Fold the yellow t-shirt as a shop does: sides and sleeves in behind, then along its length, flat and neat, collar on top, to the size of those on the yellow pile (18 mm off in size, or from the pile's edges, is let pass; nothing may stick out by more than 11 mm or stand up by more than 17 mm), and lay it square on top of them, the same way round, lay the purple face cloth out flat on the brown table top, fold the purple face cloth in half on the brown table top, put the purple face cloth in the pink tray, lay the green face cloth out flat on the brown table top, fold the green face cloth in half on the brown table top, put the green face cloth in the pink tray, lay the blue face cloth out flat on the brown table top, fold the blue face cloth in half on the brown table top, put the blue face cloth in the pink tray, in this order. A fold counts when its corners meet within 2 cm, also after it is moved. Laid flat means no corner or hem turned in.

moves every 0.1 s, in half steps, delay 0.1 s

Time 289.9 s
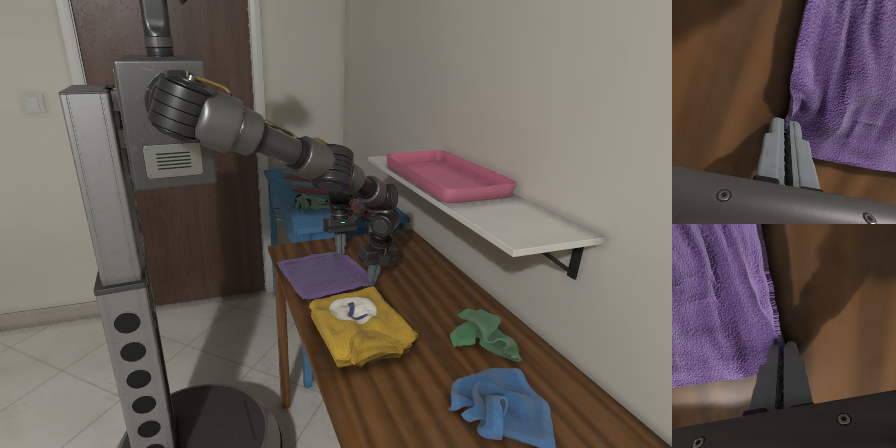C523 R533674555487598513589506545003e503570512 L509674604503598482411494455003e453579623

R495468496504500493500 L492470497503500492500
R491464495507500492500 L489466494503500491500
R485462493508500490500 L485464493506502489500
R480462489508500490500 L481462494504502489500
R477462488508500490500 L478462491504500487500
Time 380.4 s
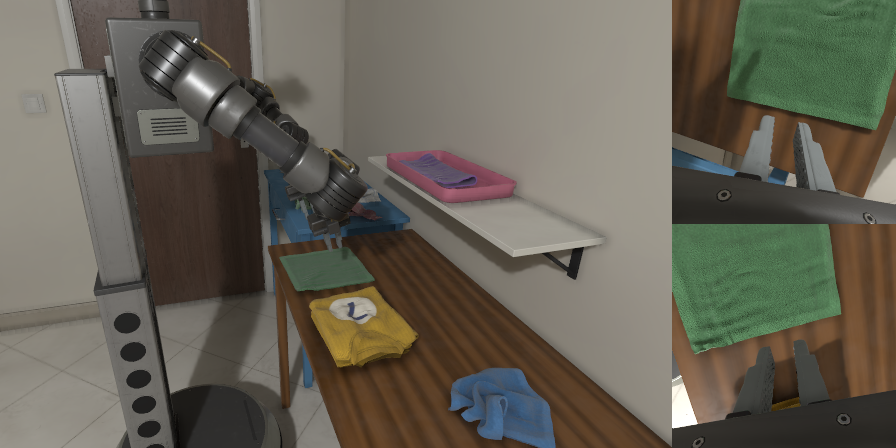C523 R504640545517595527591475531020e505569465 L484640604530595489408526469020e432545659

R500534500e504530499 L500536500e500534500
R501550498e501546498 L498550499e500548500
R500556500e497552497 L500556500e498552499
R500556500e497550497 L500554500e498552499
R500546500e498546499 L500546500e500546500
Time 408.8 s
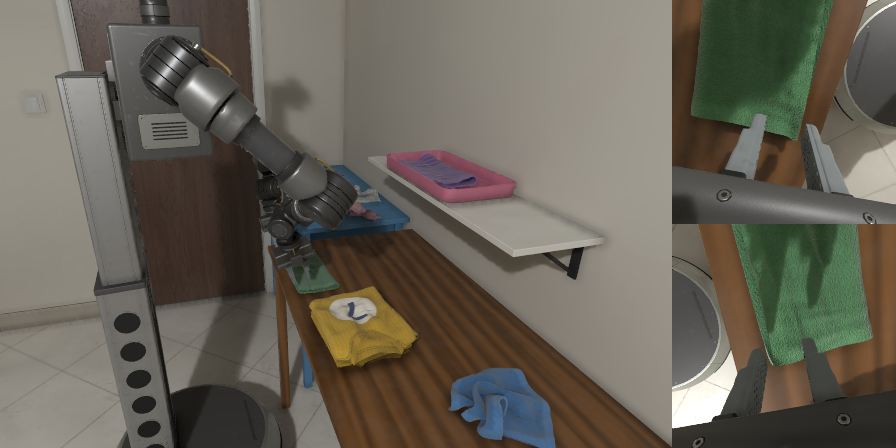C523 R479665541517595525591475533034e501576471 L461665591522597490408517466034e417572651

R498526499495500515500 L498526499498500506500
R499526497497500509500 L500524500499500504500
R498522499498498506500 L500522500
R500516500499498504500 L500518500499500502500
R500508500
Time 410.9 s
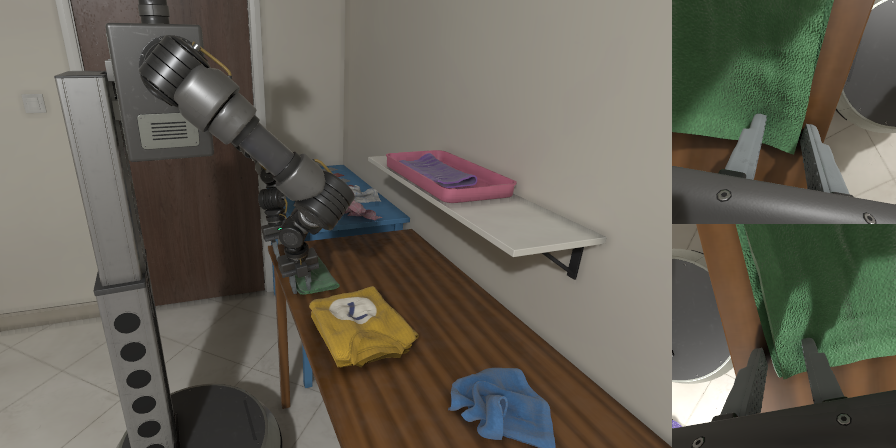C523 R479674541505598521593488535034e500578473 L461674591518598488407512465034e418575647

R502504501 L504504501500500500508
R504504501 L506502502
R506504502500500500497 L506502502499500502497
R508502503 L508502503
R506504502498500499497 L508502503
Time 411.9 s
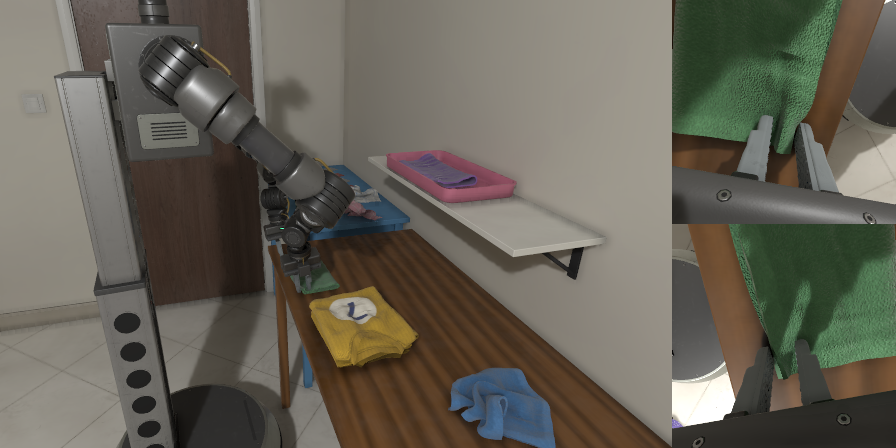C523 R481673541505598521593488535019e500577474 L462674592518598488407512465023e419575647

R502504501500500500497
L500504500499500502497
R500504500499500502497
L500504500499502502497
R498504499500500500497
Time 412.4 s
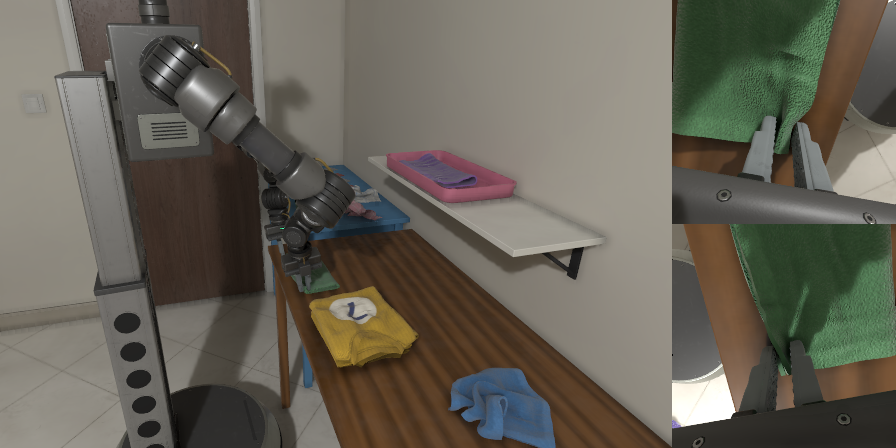C523 R481673542505598521593488535014e500577474 L463674592517598488407512465015e419575647

R498504499500500500500 L498506499500500500497
R499504497499500502497
R499504497499500502500 L498506499500500500497
hold
hold
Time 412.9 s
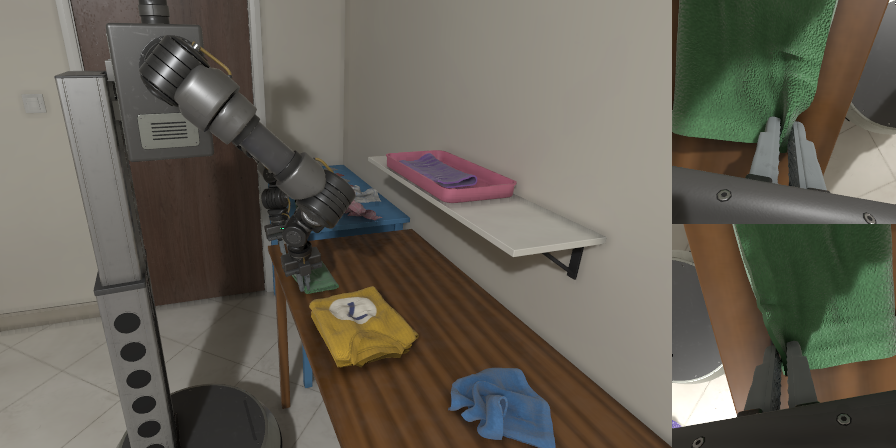C523 R481673542505598521593488534008e500577474 L463674592518598488407513466010e419575647

R499506497500500500497 L497506501499500502497
hold
L497506501
hold
R499504497 L497504501501500503497
R499500497 L497500501
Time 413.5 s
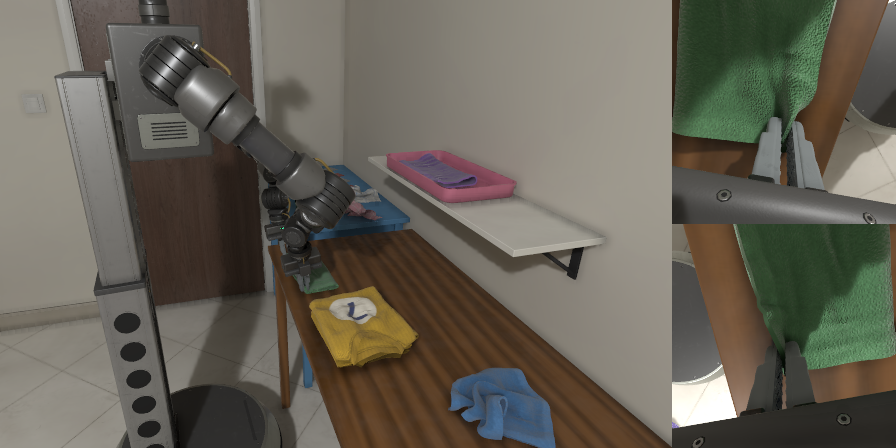C523 R481673542506598521593487534006e500577474 L463673592518598488407512465006e419575647

R501496498 L498496499
R504488501 L502488501500500500500
R508472503499500497500 L504472501501500498500
R509458503 L508458503501500498504
R511448504501500496500 L511448504501500498500
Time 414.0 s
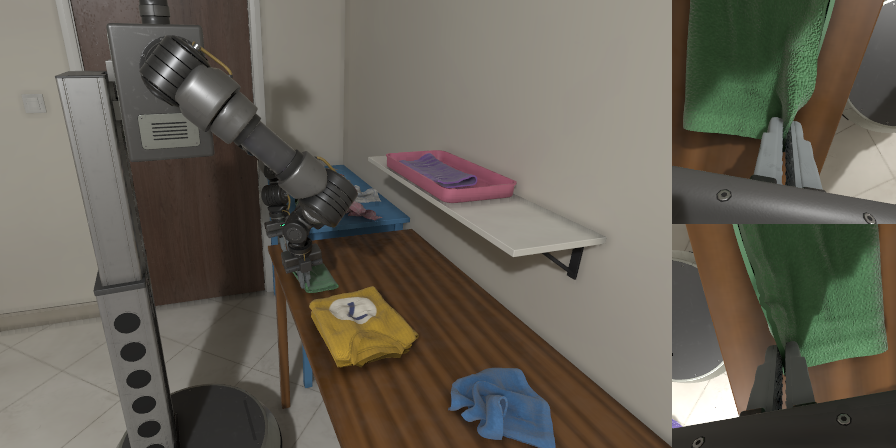C523 R482669542506598521593487534006e501576474 L463670592518598488407513466005e419574648

R514446503 L513444504501500498500
R518444502 L516442503
R520444503 L518442502501502498500
R520444503501500498500e526466504 L518446502
R522446503 L521446501501500498500
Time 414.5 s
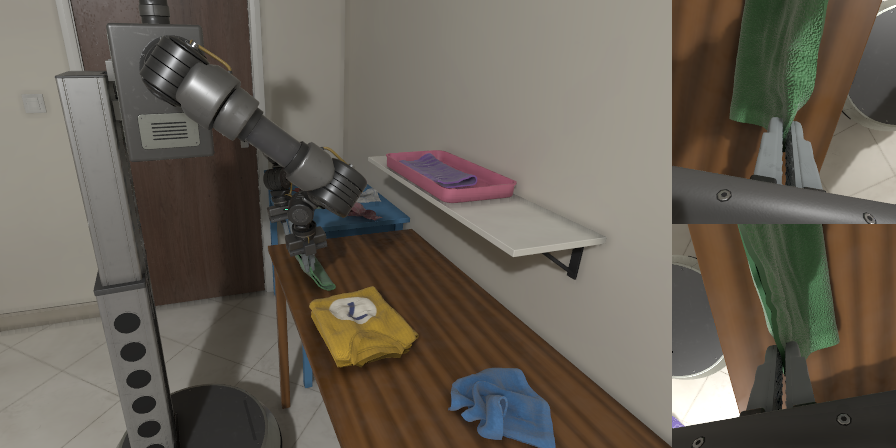C523 R486656543507597522593485534006e506570473 L467655593519597488407515466005e422568652

R522446503 L523446501
R525446502502500501500 L525446502e529466508
R525446500503500499500 L529446501499500497500e530464506
R527448501 L530448499
R527450503 L530452499
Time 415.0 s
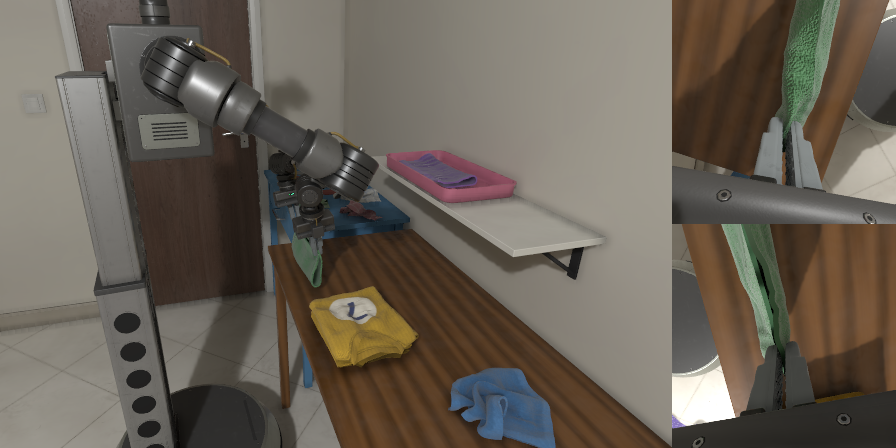C523 R492642543509597523593484534006e512562473 L473642593521597488407516466005e428561654

R525456502 L527456501
R521468501 L523468501
R515476501501500498500 L516476501501502498500
L508488501
R502494501
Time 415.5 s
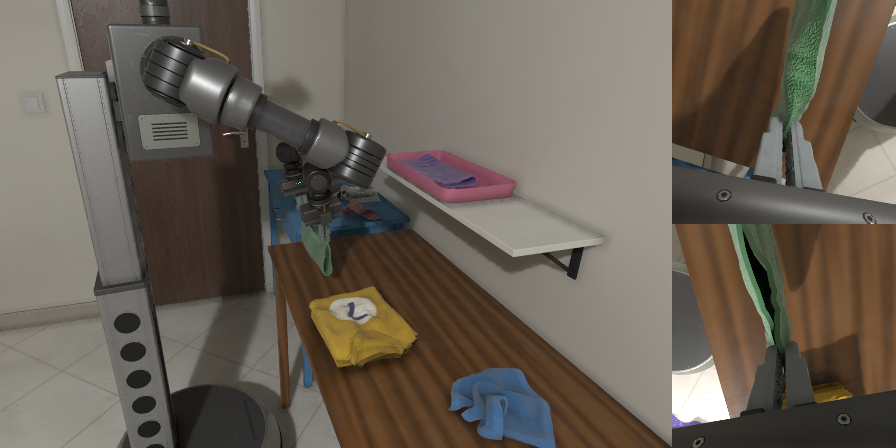C523 R497633543509597523592483534006e516555473 L479634593521597488407516467005e434555654

L500500500
R500500500
hold
hold
hold
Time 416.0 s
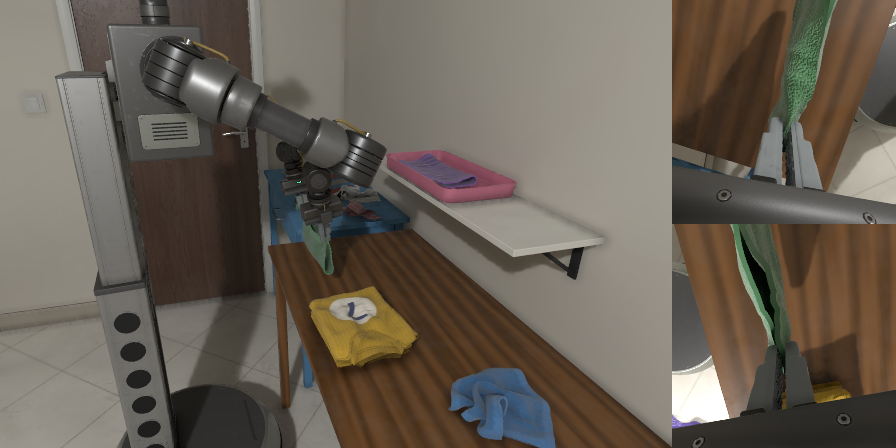C523 R497633543509597523592483534006e516555473 L479633593522597488407517467005e434554654

hold
hold
hold
hold
hold
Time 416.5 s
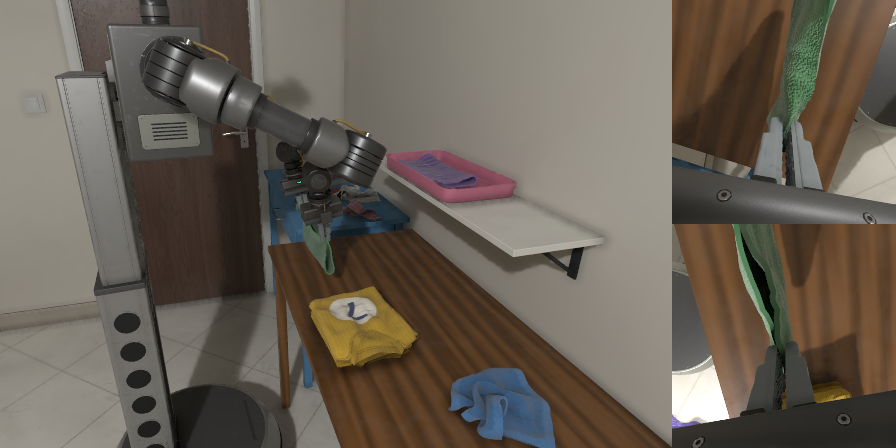C523 R497633543509597523592483534006e516555473 L479633593522597488407517467005e434554654

hold
hold
hold
hold
hold
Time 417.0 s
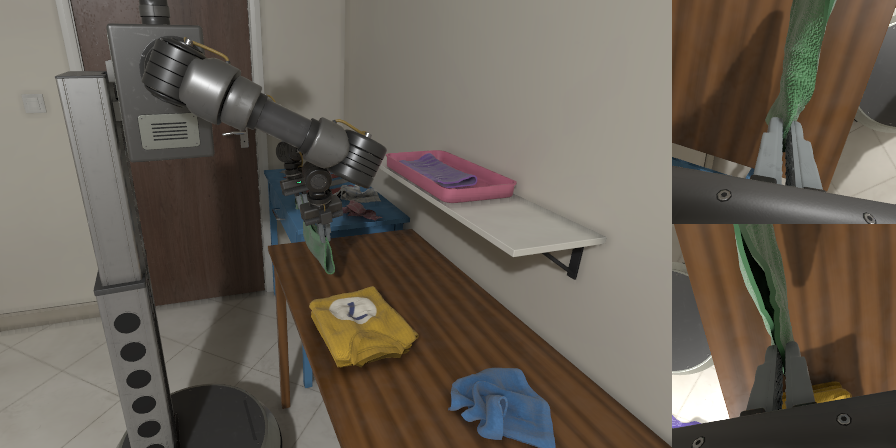C523 R497633543509597523592483534006e516555473 L479633593522597488407517467005e434554654

hold
hold
hold
hold
R503494499 L502492501
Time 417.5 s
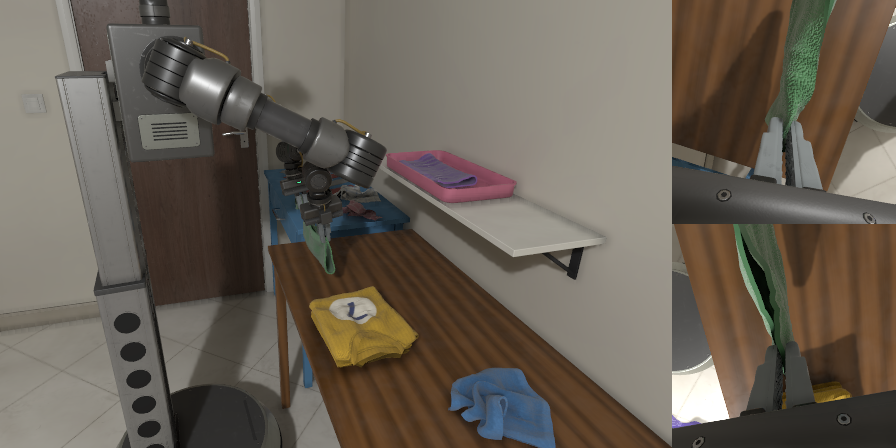C523 R497633543509597523592483534006e516555473 L479633593522597488407517467005e434554654

R504486499 L504486499
R506476500501500498500 L506476500501500498500
R511468499e516464503 L509468499
R515458501503500497500e524442504 L513458500501500496500
R517450499e524438504 L517450499499500496500e522456505
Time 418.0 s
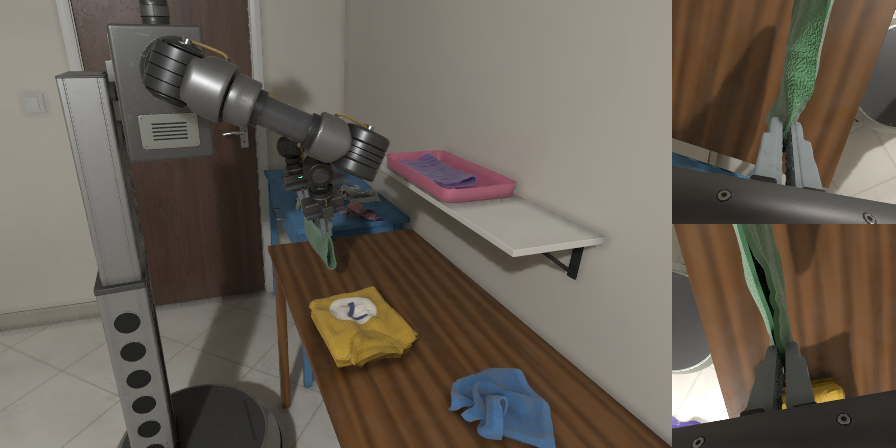C523 R499628543510597524592482534006e517551473 L481628593523597488407518467005e435552654

R520444498501500496500e522432503 L520444498499500496500e530442506
R524436497501500496500e521428501 L524436497499500496500e534426505
R528432497503500497500e518426496 L527432496501502496500e534424501
R531428496503500497500e518418491 L530428497502502494500e532418498
R535426495504500495500e515420486 L535426497502500494500e531418496
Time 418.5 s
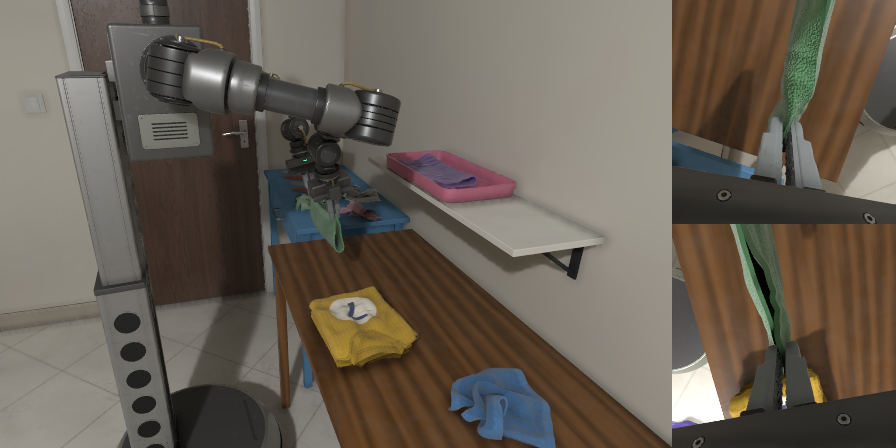C523 R505613543513596526592478533006e523534473 L486613593527596488408522467005e442537655

R536426493504500495500e510432482 L537424496500500494500e523428493
R538426494504500495500e506442475 L540426492500500494500e521438492
R540426492502500494500 L542426493500502494500e519436487
R545426492502500494500 L544428494500500494500e519424487
R545428492504500495500e499426470 L545428492500500494500
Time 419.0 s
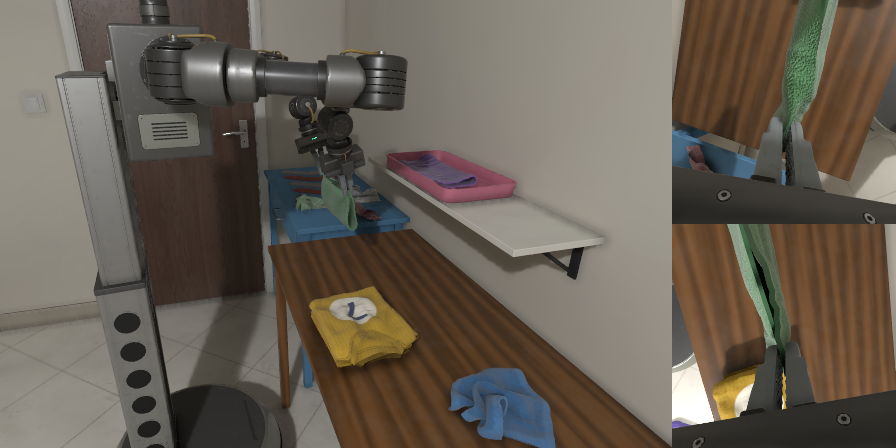C523 R514594541517594529591473533006e526517468 L496594592531594489409526468005e448520653

R547432490504500495500e497430472 L546430490500500494500
R547430490504500495500 L549428491502502494500
R549432491504500495500 L551430492503502492500
R552434490504500493500 L552434490501500492500
R552436488504500493500 L554436489501500492500
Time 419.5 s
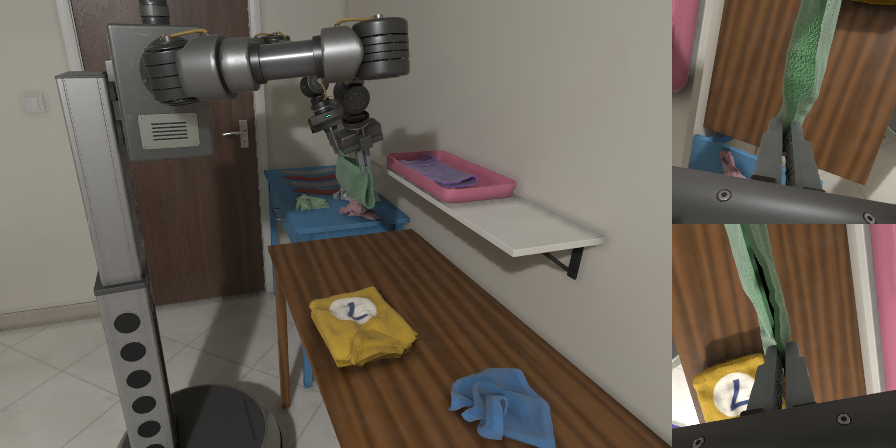C523 R526577539521592532589469532005e525502460 L508577589536592489410532469005e452505649

R552436488504500493500 L554436489501500492500
R555436487504500495500 L556436489501502492500
R557436487504502493500 L559436488501500492500
R557438487503502491500 L557440487501502490500
R556442485504500489500e489470475 L558440485504502489500
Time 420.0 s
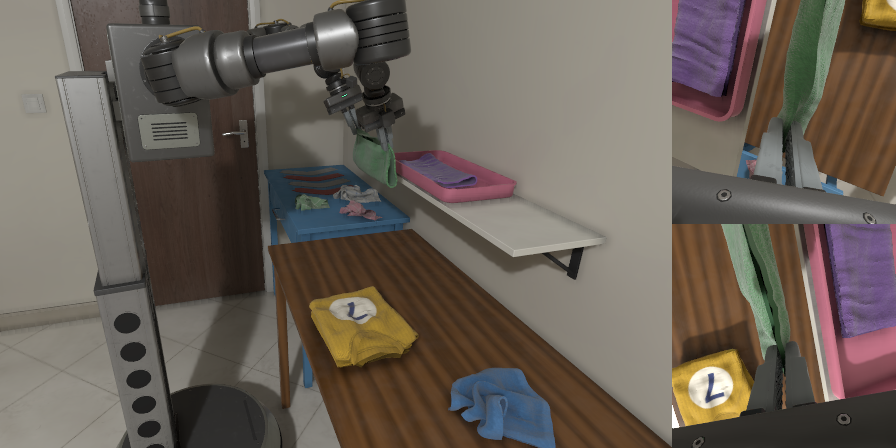C523 R540562536526590535588463530005e523495452 L522561586542590489412537469005e456496642

R559440482506500487500 L561440482504502487500
R560442478506502487500 L561440480503502486500
R563446477506502487500 L566446478503502484500e515468461
R566454480505500485500 L570454481503502484500
R575468485505500485500 L576468487505500485500
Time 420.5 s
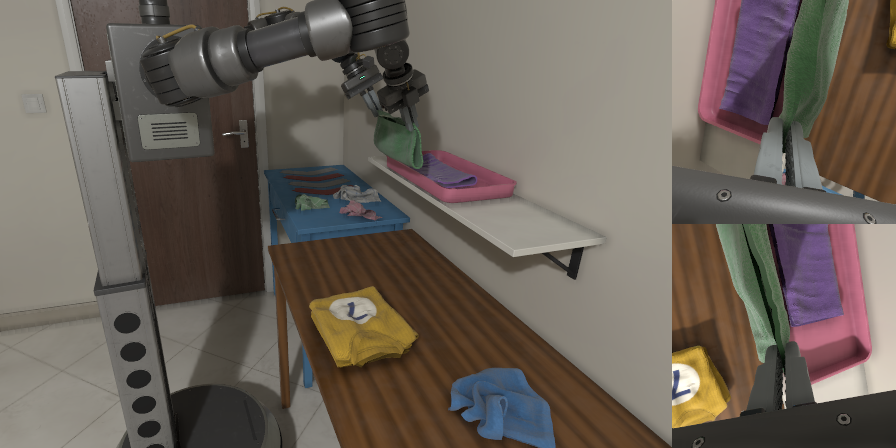C523 R555547531535585539584453528005e520489445 L538547582552585491417548472005e460489633

R580482493506502483500 L582480496506500483500
R584494501505502485500 L586492501506500483500
R585502505505500485500 L586502508503500484500
R586504508505500485500 L585504509503500484500
R585506509505500485500 L585506511505500485500
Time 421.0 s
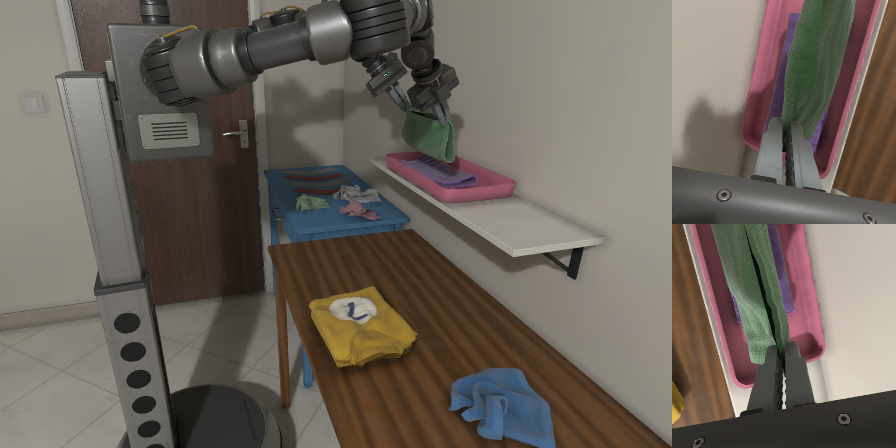C523 R575544530545578542577442525005e521491444 L559544581562578493423559474005e465488623

R582506513505500485500 L582506513505500485500
R580508514505500485500 L580510514505500485500
R573514516505502485500 L573516516504500487500
R562522516504502487500 L562526516504500487500
R544534513503500491500 L546534515
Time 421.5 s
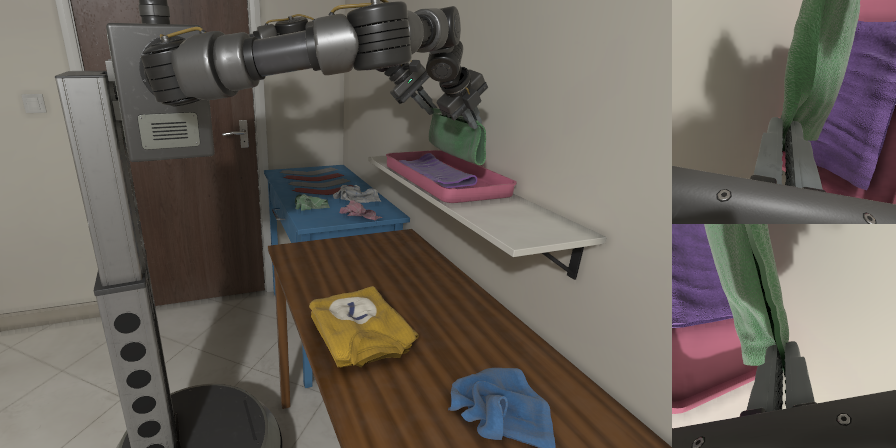C523 R595547533554571545570432523005e523497450 L578546584570571496430568477005e471495611

R528542509 L530544510502500494500
R517542506 L516544508
R509538503 L511540504
R505528504501500498500 L507528504
R503520503 L504520501
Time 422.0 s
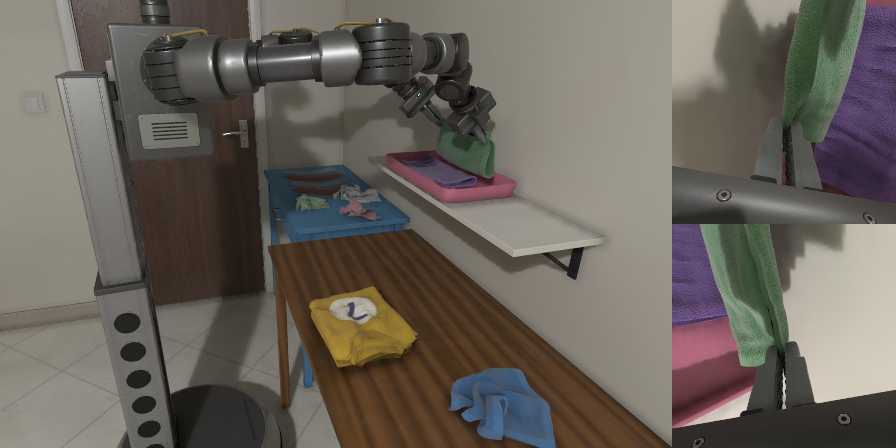C523 R601557535556569546568430522005e524504454 L585556586573569497433571478005e474503605

hold
L498504499
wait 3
R500500500
hold
R500502500 L500500500
R498506499 L500504500
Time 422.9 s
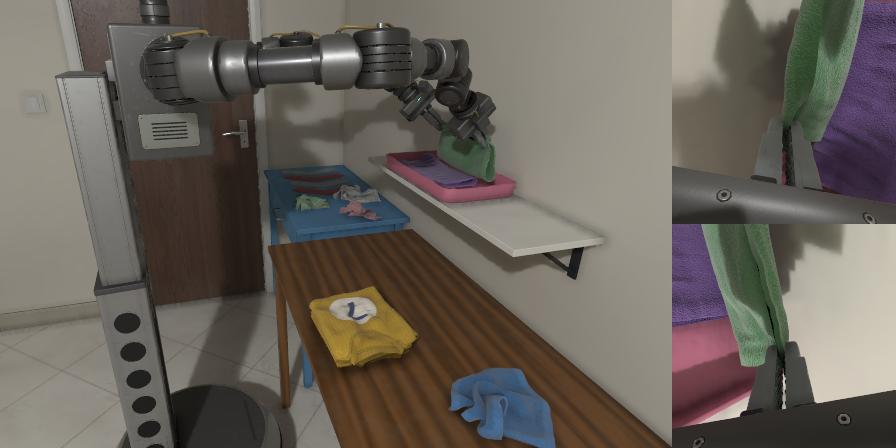C523 R602558535557568546567429522005e525506454 L585558586573569497433571478005e474505604

R497512501 L500512500
R497518501 L498522499
R497524501 L499528497
R496530501499502502500 L497532497499500502500
R492534499 L492536497
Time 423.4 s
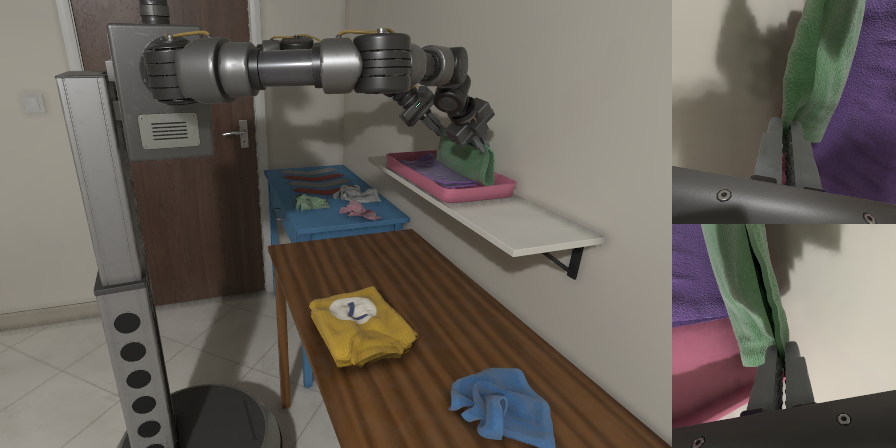C523 R601563535557569546567430522005e525508454 L585563586573569497433570478005e474508604

R486534497499500504500e501510498 L487534496499500504500
R481532494499500504500e499504491 L480530496499500504500
R475526494501500504500e499508485 L475526492498500506500
R472522491501500504500 L471524492
R470522490498500506500 L470522490499500504500
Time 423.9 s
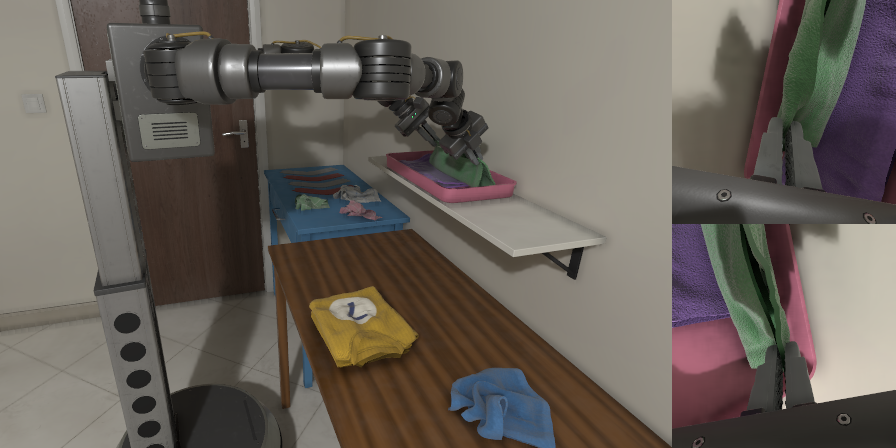C523 R597571534554571545570432522005e525511453 L581571585570571496430568477005e474511607

R472522491 L471522492498500506500
R471524492498500506500 L471524492
R471524492498500506500 L471524492498500506500
R471522492498500506500 L470524490498500506500
R469522492499500504500 L470522490498500506500
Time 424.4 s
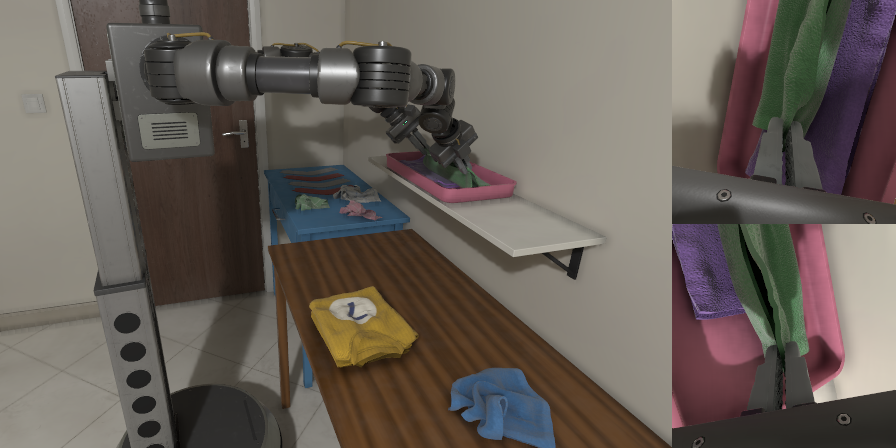C523 R590576532551574544573435523005e524513449 L574576582567574495427565476005e472513613

R472520491499500504500 L472520491499500504500
R475518492499500504500 L477516492499500504500
R481512494499498504500 L481512494499500504500
R487508496 L486508497e498496506
R494504498499500502500 L494504500
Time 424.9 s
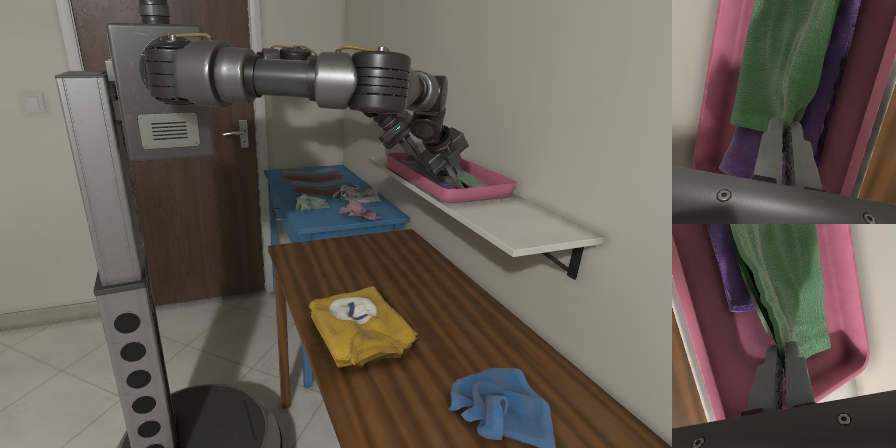C523 R584581530549576543575438524005e523515445 L568581580565576494425562475005e471515617

hold
hold
hold
R497504501499500502500 L496502499499500502500
R496508501 L494504498
R494512498499500504500 L492506497499502504500
